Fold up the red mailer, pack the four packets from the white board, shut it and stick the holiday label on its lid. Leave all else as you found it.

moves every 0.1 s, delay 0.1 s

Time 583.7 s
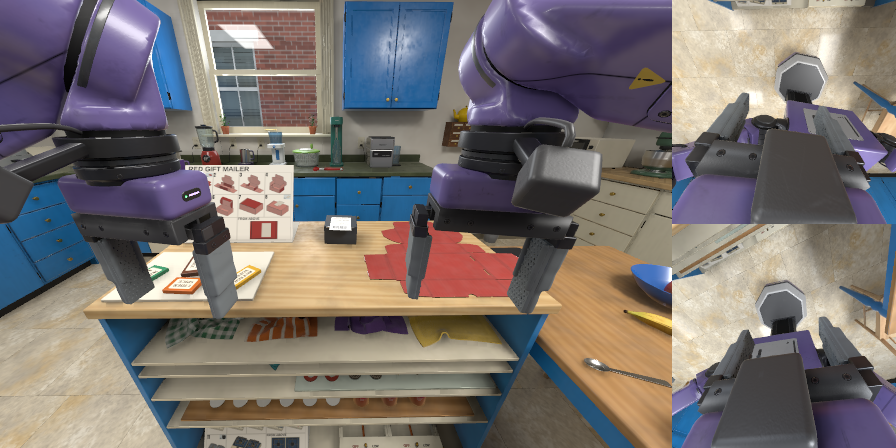C523 R533540296500600500598500481094e581514233 L458541295500600500598500482094e394530264 E511524

hold
R500499500 L500499500
R500496500e500496500 L500496500e500496500
R500491500e500491500 L500491500e500491500
R500486500e501485500 L500485500e500485501
R500481500e501480500 L500481500e500481501
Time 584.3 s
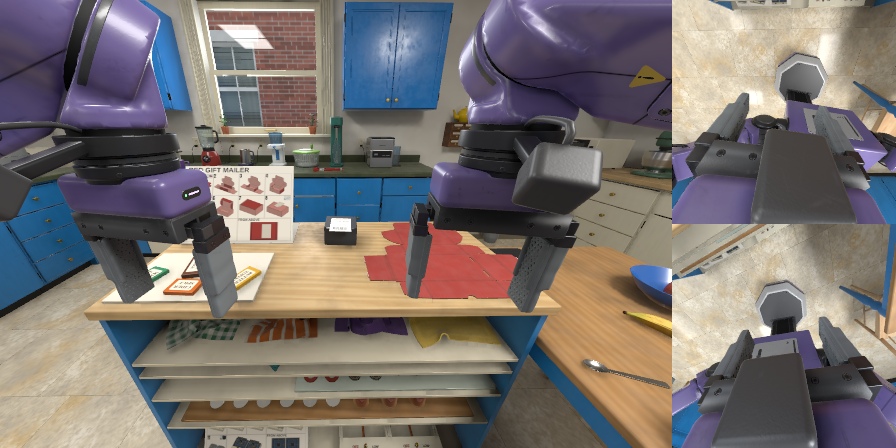C523 R533540296500600500598500481094e580514233 L458541295500600500598500482094e394530264 E511524

R500476500e500477500 L500476500e500477500
R500472500e498475500 L500472500e501473498
R500470500e497474499 L500470500e503471496
R500470499e498474499 L500470499e502472497
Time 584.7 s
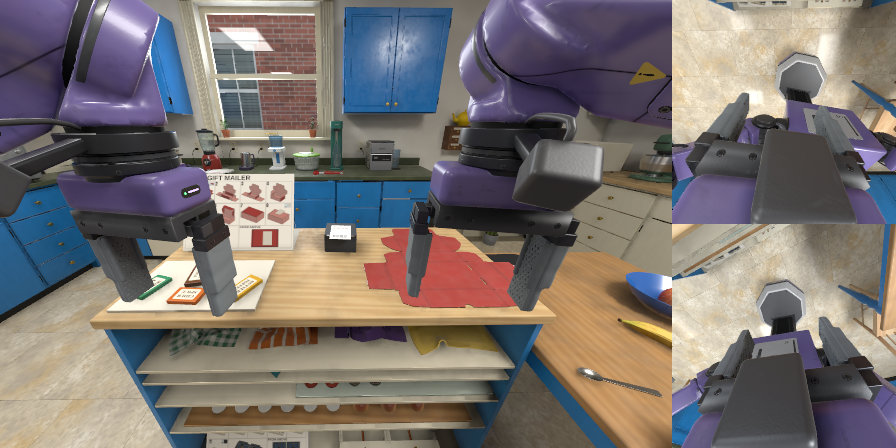C523 R533539296500600500598500481094e580515233 L458540295500600500598500482094e394531264 E511524

R500473499e499474500 L500473499e501474499
R500475500e500475500 L500475500e500475500
R500475500e500475500 L500475500e500475500
R500474500e500475500 L500474500e500475500
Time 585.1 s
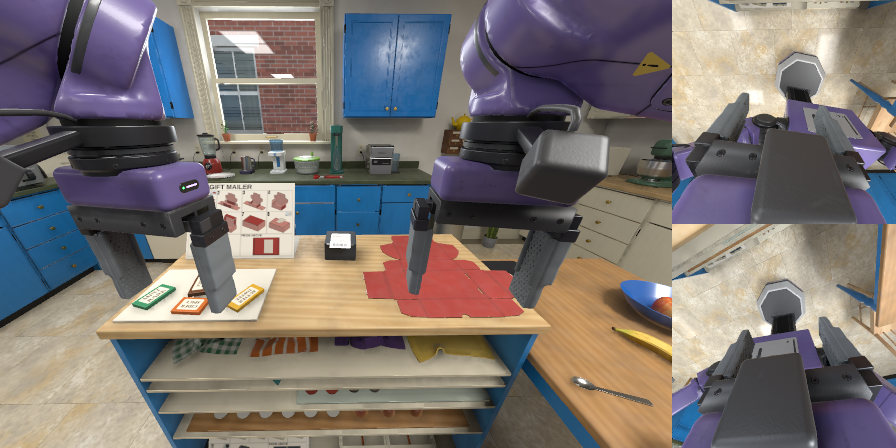C523 R533539296500600500598500481094e580515233 L458539295500600500598500481094e395530263 E511524

R500475500e500475500 L500475500e500475500
R500475500e500475500 L500475500e500475500
R500476500e500475500 L500476500e500475500
R500476500e501475500 L500476500e500475500
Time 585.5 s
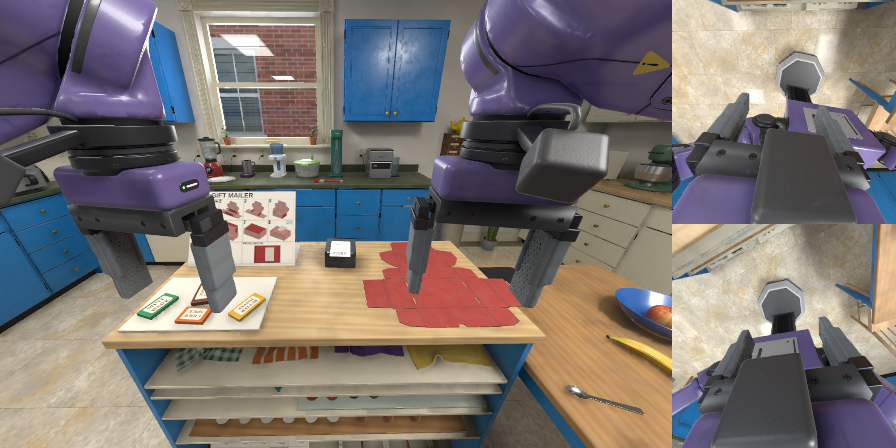C523 R533539296500600500598500481094e580515233 L458539295500600500598500482094e395530263 E511524

R500475500e500475500 L500475500e500475500
R500475500e500475500 L500475500e500475500
R500475500e500475500 L500475500e500475500
R500475500e500475500 L500475500e500475500
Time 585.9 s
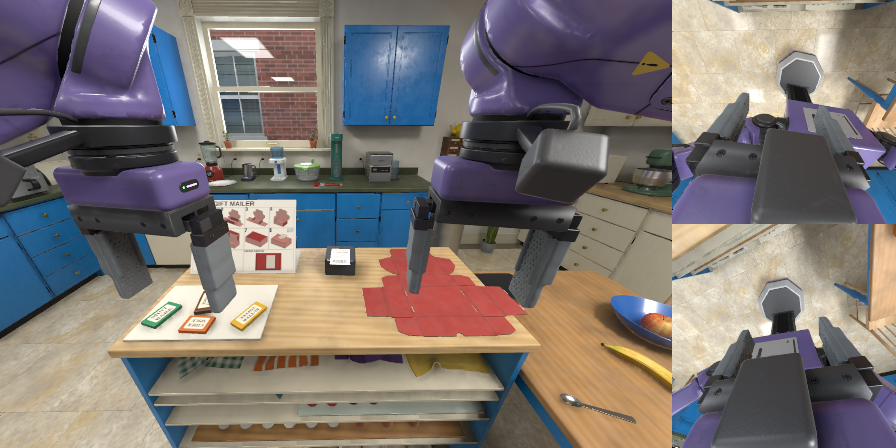C523 R533539296500600500598500481094e580515233 L458539295500600500598500482094e395530263 E511524

R500475500e500475500 L500475500e500475500
R500474500e500475500 L500474500e500475500
R500475500e501475500 L500476500e500475500
R500475500e501475500 L500475499e500475500
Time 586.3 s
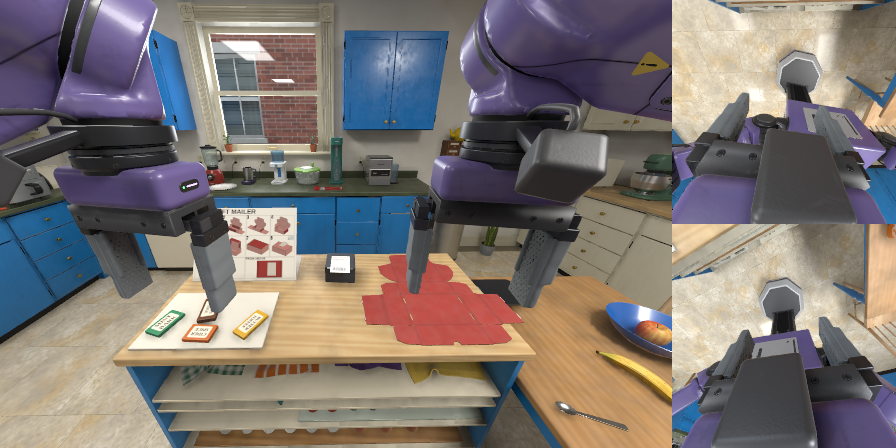C523 R533539296500600500598500481094e580515233 L458539295500600500598500482094e395530263 E511524

R500476500e501475500 L500476499e500475500
R500474500e500475499 L500474500e500474500
R500475499e500474499 L500475500e500475500
R501474500e500474499 L500473500e501474500
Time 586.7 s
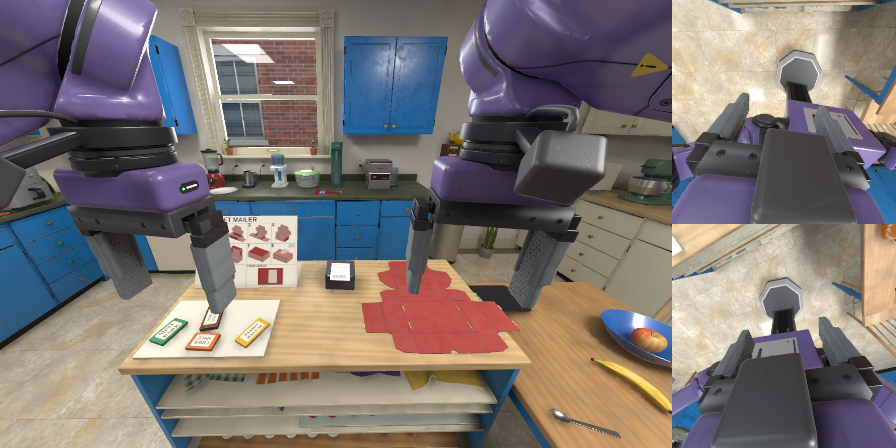C523 R533539296500600500598500481094e580514233 L458539295500600500598500482094e395529263 E511524

R500475500e500475500 L500475500e500475500
R500475500e500475500 L500475500e500475500
R500475500e500475500 L500476500e500475500
R500476500e501475500 L500476500e499475500
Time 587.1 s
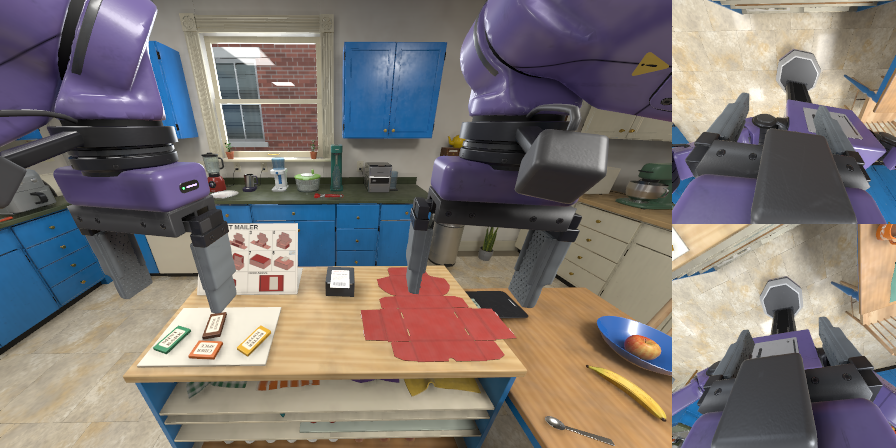C523 R533539296500600500598500481094e580515233 L458539295500600500598500482094e395530263 E511524

R500479500e503475500 L500479500e498477503
R500484499e504479500 L500484500e497482504
R500489500e503486500 L501489500e498488503
hold
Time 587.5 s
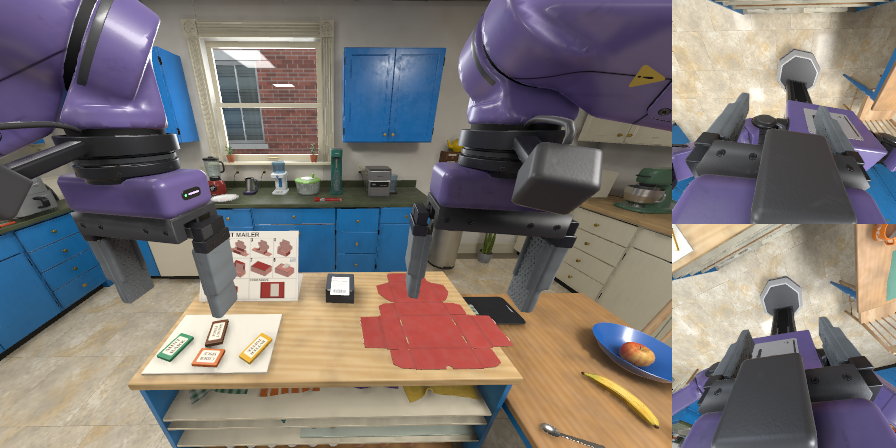C523 R533540296500600500598500481094e581514233 L458541295500600500598500482094e394530264 E511524

hold
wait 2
E500501
E500517
E499546
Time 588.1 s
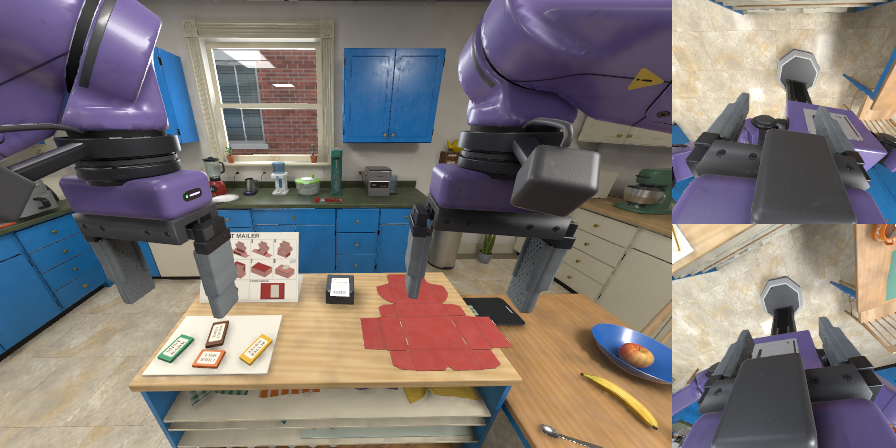C523 R533540296500600500598500481094e581514233 L458541295500600500598500482094e394530264 E511524

E498579
E498603
E498607
E498589
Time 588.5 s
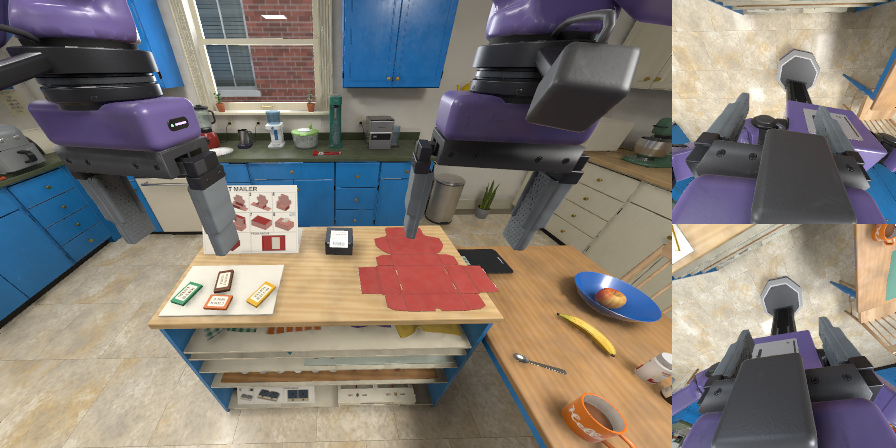C537 R532535298500600500598500482094e581508236 L458535297500600500598500482094e394524266 E510538

hold
hold
hold
hold
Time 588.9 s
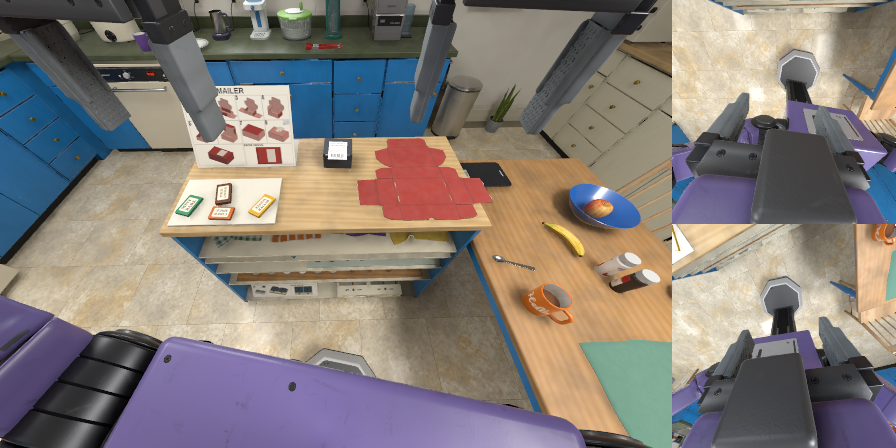C555 R532529303500600500598500483094e580502241 L458530301500600500598500483094e393518269 E510555

hold
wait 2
B500500498
B501500491
B503500478
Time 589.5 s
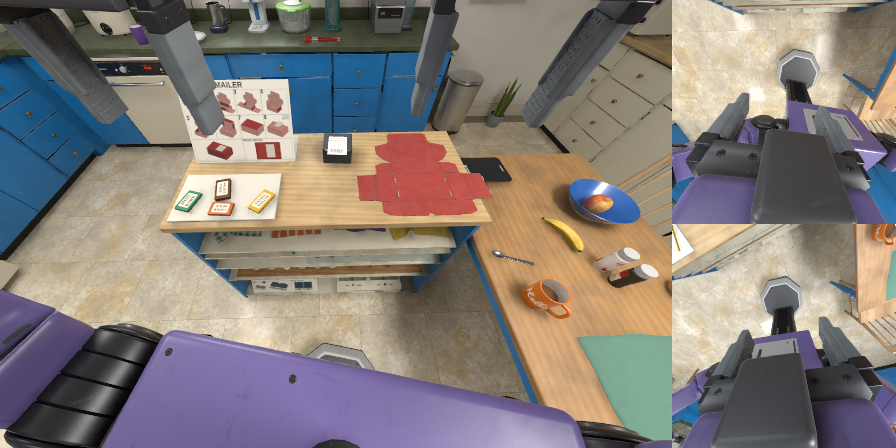C555 R532529303500600500598500483094e581502241 L458529301500600500599500483094e394518269 E510556

R501500500 B506500464
B508500450
R503501501 B509500439
R503500501 B510499430
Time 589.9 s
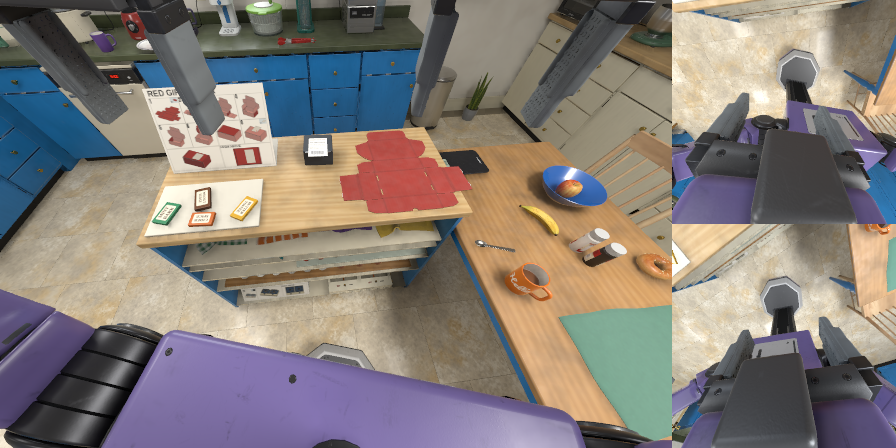C555 R532529303500600500598500483094e580502242 L458529301500600500599500483094e393518267 E510556

B511499424
B512499421
R501500499 L501500499 B512499420
L501500500 B512499421
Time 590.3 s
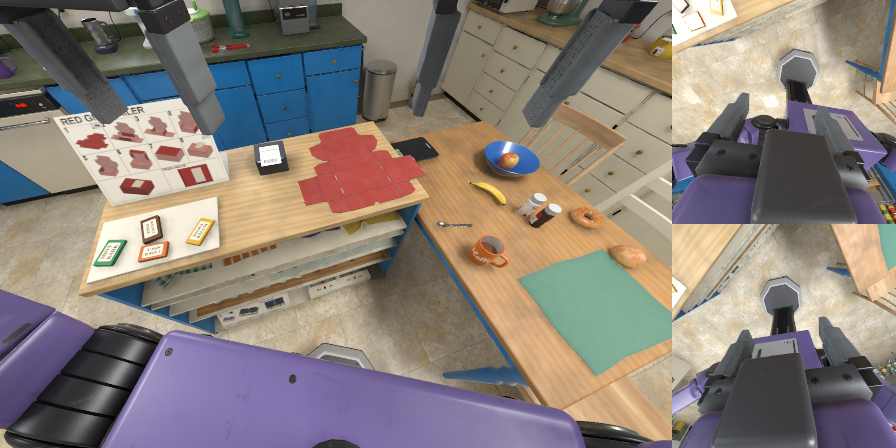C555 R532528303500600500598500483094e580502242 L458529301500600500599500483094e392518266 E510556

B511499426
B510499433
B508499442
B507499454
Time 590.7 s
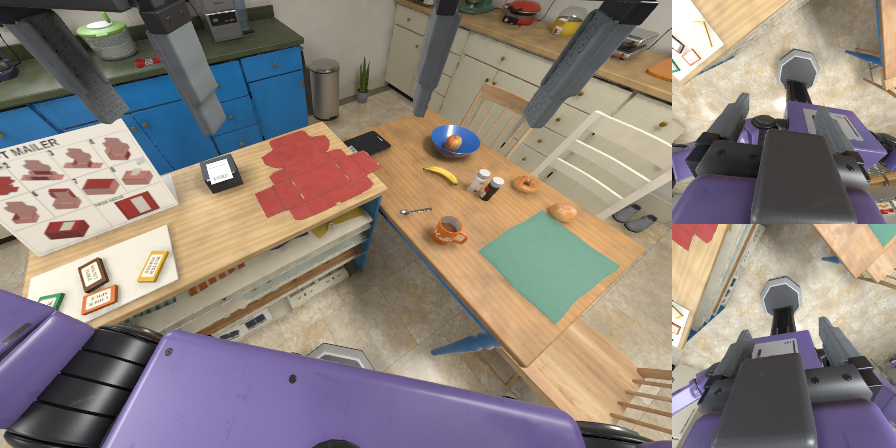C555 R532529303500600500598500483094e580502241 L458529301500600500599500483094e392518266 E510556

B505500467
R498499499 B503500481
L498500499 B504500493
R497500500 B512500500
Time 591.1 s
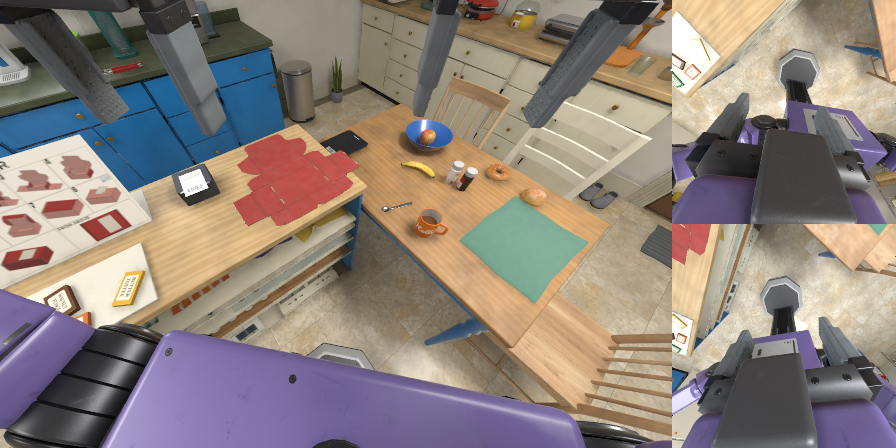C555 R532529303500600500598500483094e580502240 L458529301500600500599500483094e393518269 E510556

L498500500 B526500501
B540500501
B552500501
B561500501
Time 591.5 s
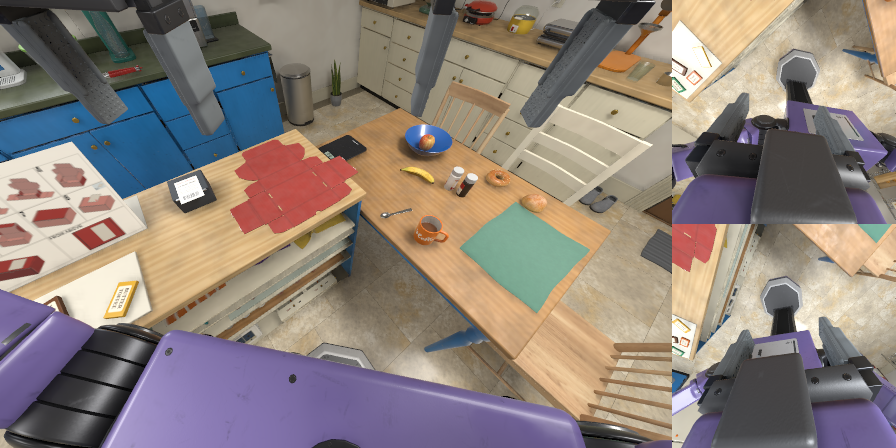C555 R532528303500600501598500483094e581502240 L458529301500600501599500483094e393518269 E510556

R502501505 B565500501
B564500501
B559500501
B551500500
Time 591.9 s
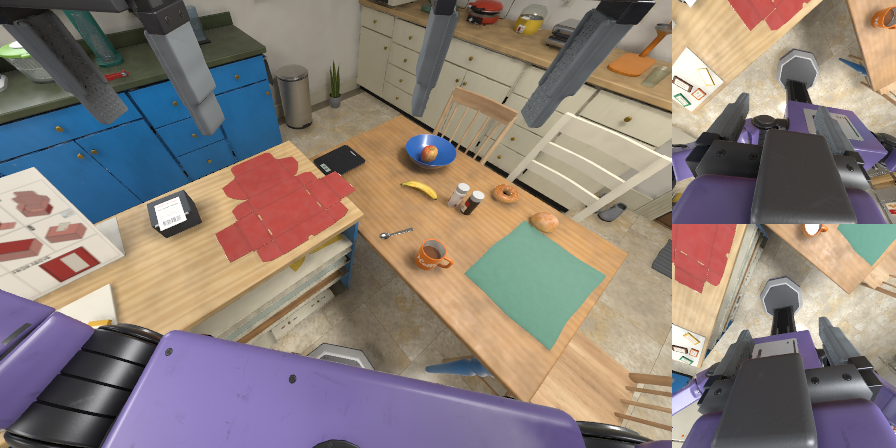C555 R532529303500600500598500483094e580502237 L457530301500600500599500483094e393518265 E510556

B540500500
B526500500
B511500501
B503500507
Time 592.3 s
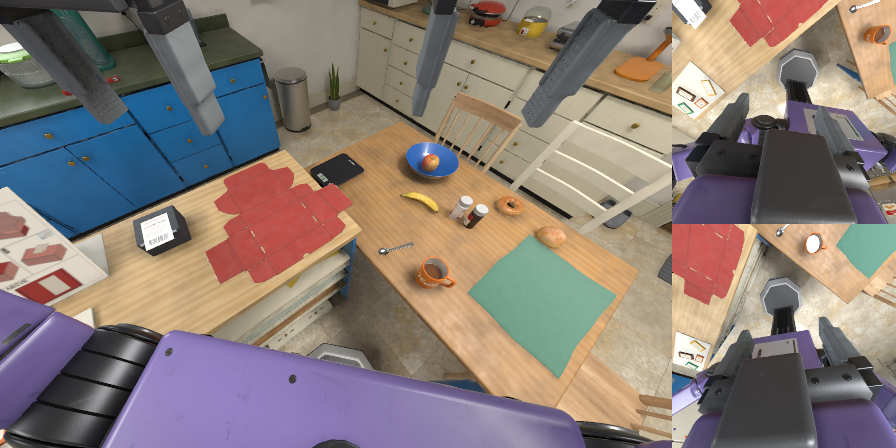C555 R532529303500600499598500483094e580502238 L457530301500600499599500483094e393518267 E510556

B501500517
B503500531
L499500502 B505500544
R499502506 L499501505 B507500555
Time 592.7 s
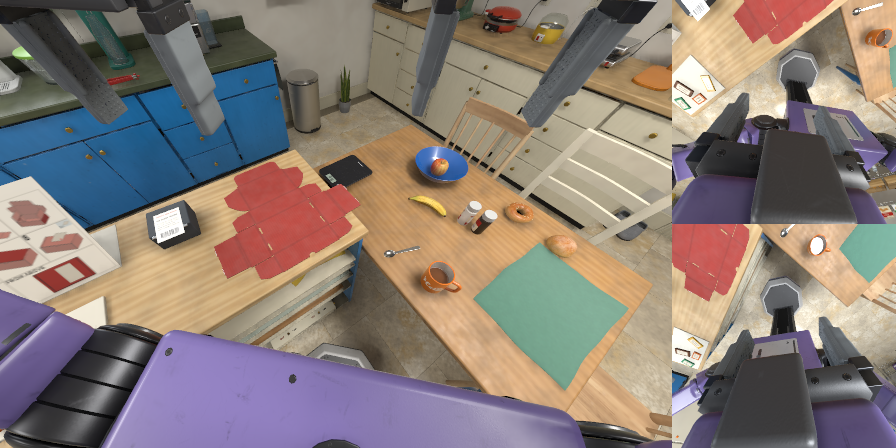C555 R532528303500600501598500483094e581502240 L458529301500600500599500483094e394518272 E510556

B509500564
R498500500 B510501572
B510501578
L498500497 B510501582
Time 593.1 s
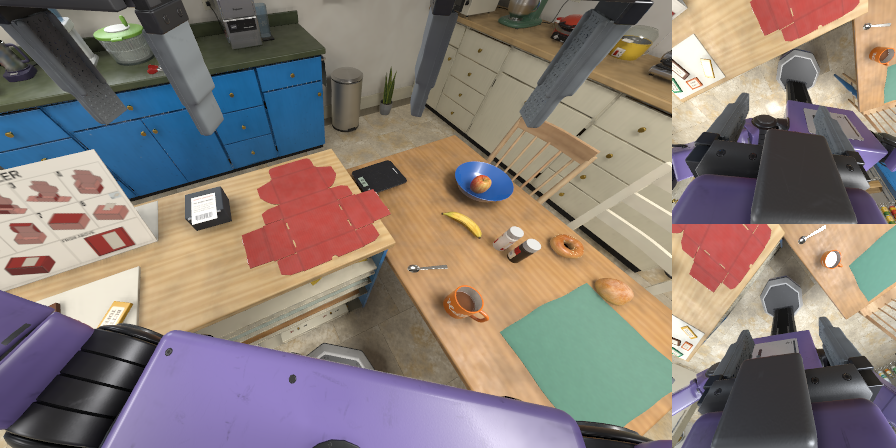C555 R532529303500600500598500483094e581502237 L457529301500600500599500483094e394518271 E510556

B510501582
R500500501 L500500500 B510501582
B510501579
B510501574
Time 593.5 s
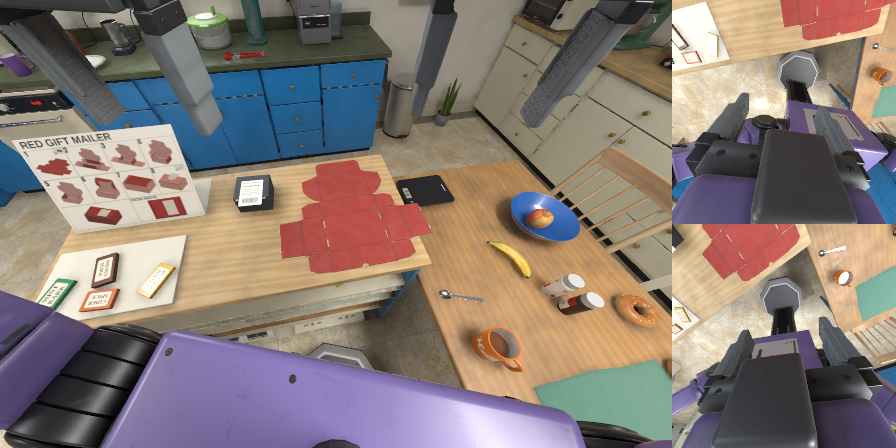C555 R532529303500600500598500483094e580502241 L457529301500600500599500483094e393518269 E510556

B509501566
B507500557
B506500547
B505500535
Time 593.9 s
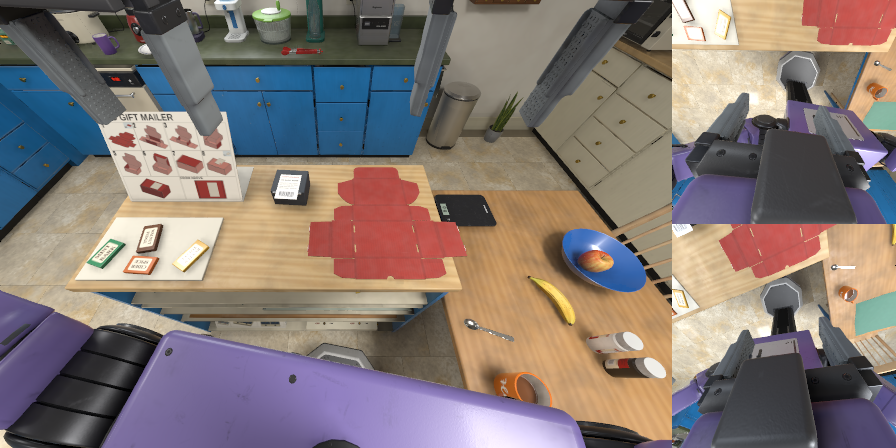C555 R532529303500600500598500483094e581502239 L457529301500600500599500483094e394518270 E510556

R502500499 L502500500 B503500523
hold
R502500499 L502500500
hold
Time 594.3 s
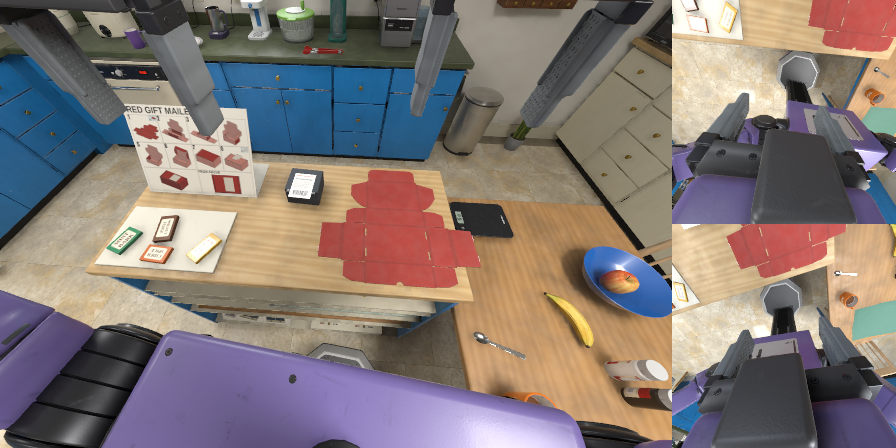C555 R532529303500600500598500483094e580502240 L457529301500600500599500483094e393518269 E510556

hold
hold
hold
hold
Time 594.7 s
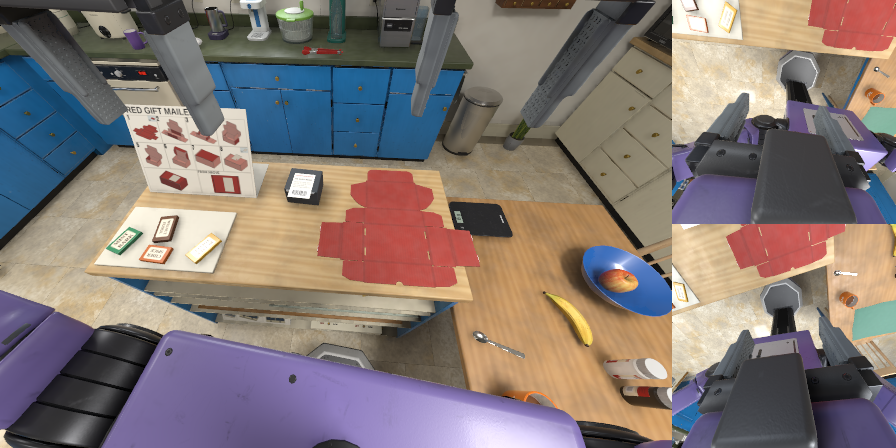C555 R532529303500600500598500483094e580502241 L457529301500600500599500483094e393518269 E510556

R501501501
R502505505
R504510510499499499500e505504512
R506517517498498499500e508507520
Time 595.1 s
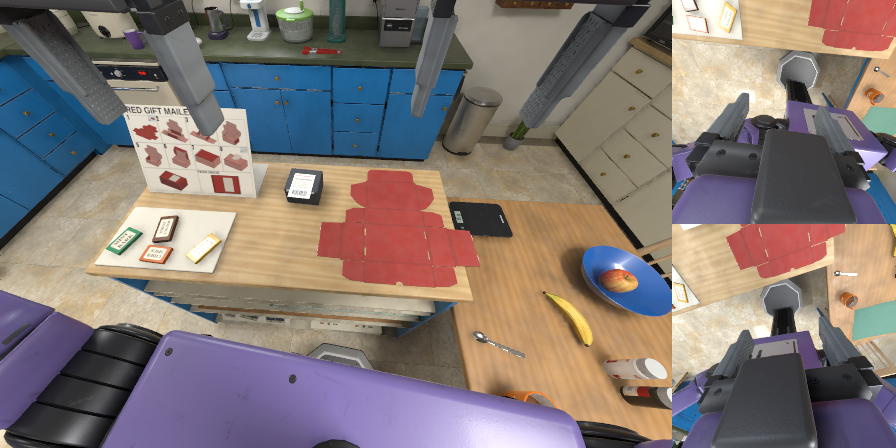C555 R532530304500600500598500483094e581502241 L457529301500600500599500483094e393518269 E510556

R508524524498497499500e512511526
R510531530497497499500e514515531
R512538533497497499500e516520536
R513545536498497500500e519525539
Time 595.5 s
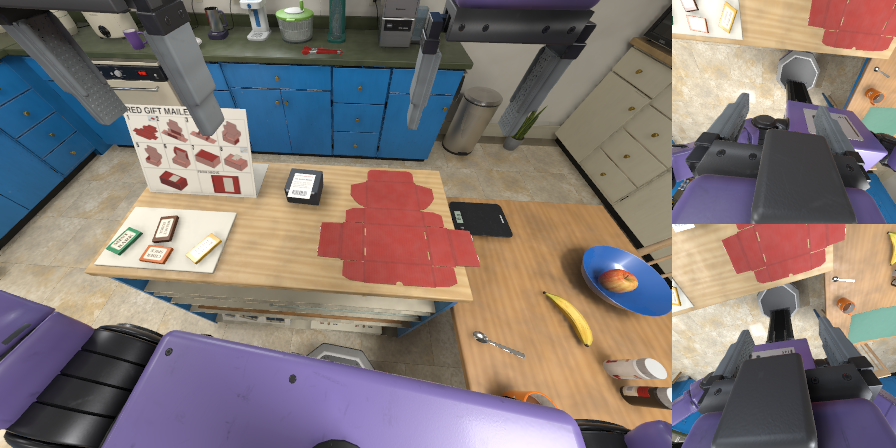C555 R535538312502600497599498486094e584506249 L457530301500600500599500483094e393518269 E510556

R514552538498496500500e521531541
R515558540499496501500e522537542
R516564540499496501500e523544542
R516570539500496501500e524550539
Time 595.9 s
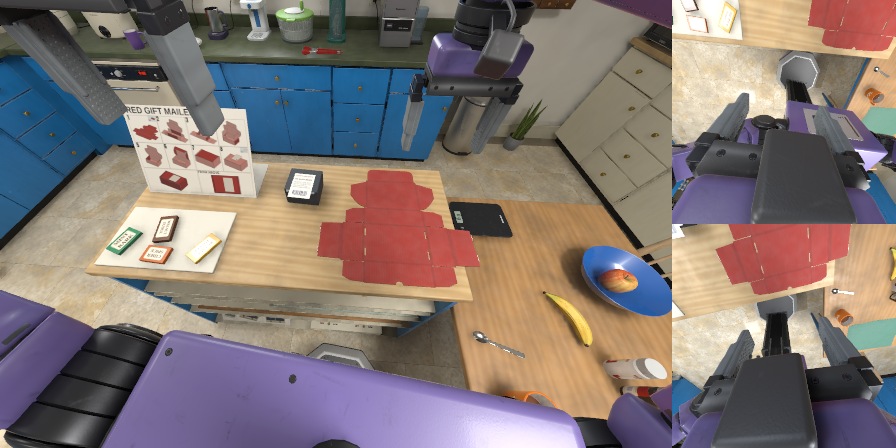C555 R540557326502600494600498491094e591516264 L457529301500600500599500483094e393518269 E510556

R517575536500496502500e524555535
R517578533501497502500e523558530
R517579529502498502500e522561524
R518580525502499502500e521563518
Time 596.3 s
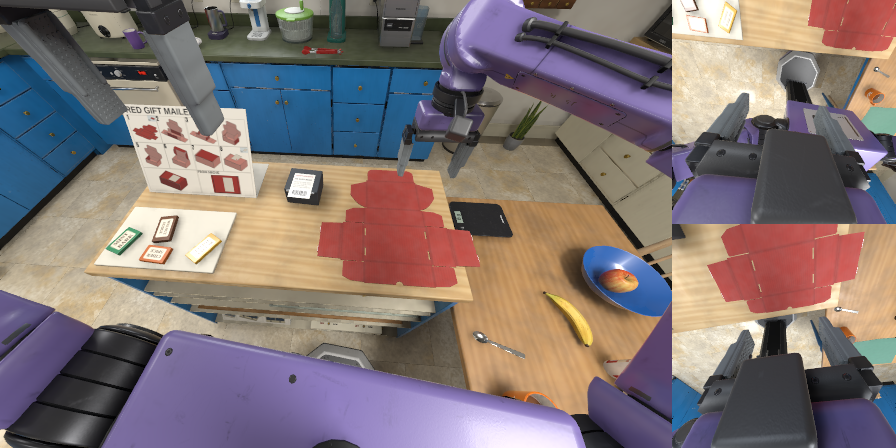C555 R547587340500600494600500495094e600540279 L457529301500600500599500483094e393518269 E510556

R519579520503500502500e519561512
R519577515e518559505
R519574510503501501500e516556500
R519569506503501500500e514554497
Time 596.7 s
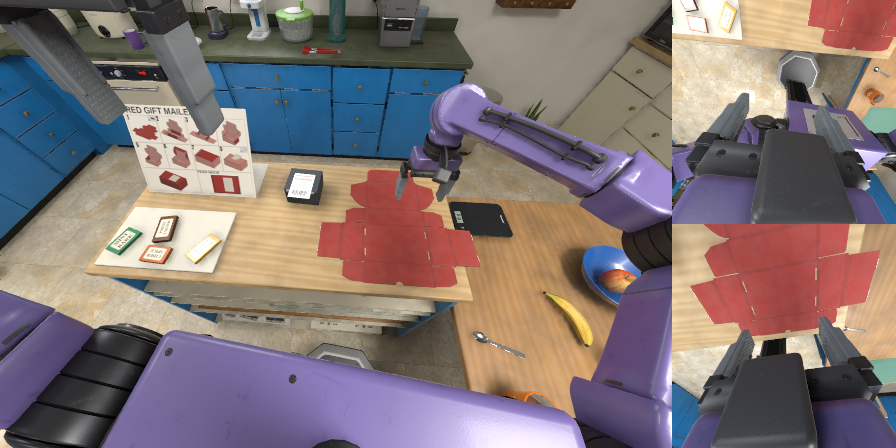C555 R552611346498600495600502495094e605556282 L457529301500600500599500483094e393518269 E510556

R518563503503501499500e511548494
R517555500503501499500e510542491
R516548498e508534491
R513538497502501499500e507528490
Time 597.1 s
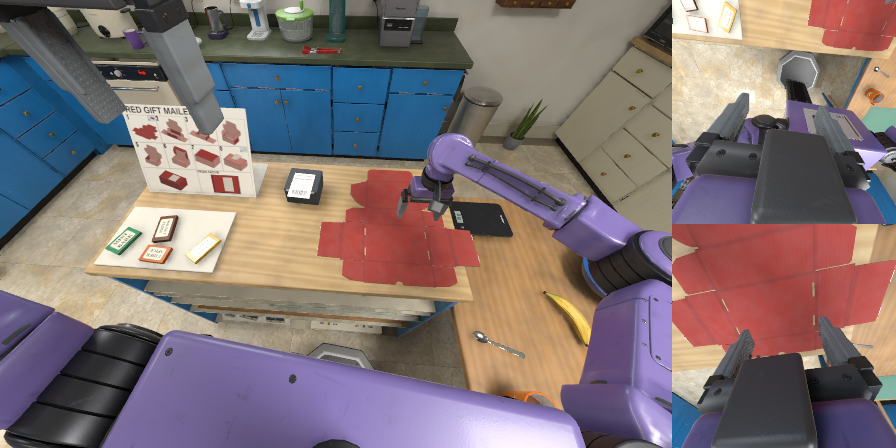C555 R559633347499600498600501494094e609573281 L457529301500600500599500483094e393518269 E510556

R510530497e505521492
R507520497501501499500e503515494
R504511498
hold
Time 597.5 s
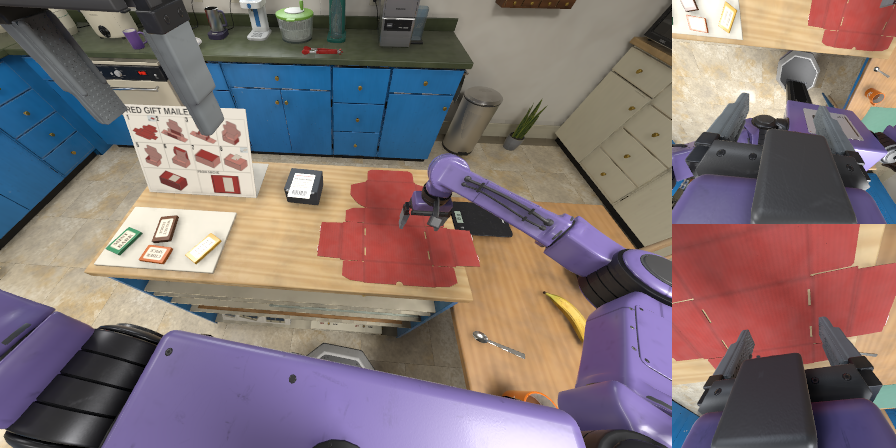C555 R562644346500600499600500493094e611582278 L457529301500600500599500483094e393518269 E510556

hold
R500500500
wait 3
L501502503500500501500
L504505508500501502500
L508511514499503504500
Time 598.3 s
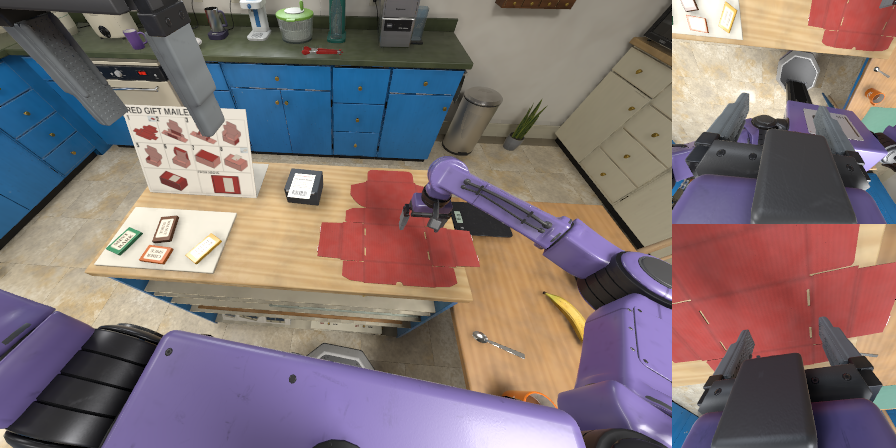C555 R563644346500600500600500493094e611583278 L458530301500600500599500483094e393518269 E510556

L512516521499504506500e513497517
L516523528499506507500e517498522
L520530533499508508500e521500528
L523538537498511509500e525503535
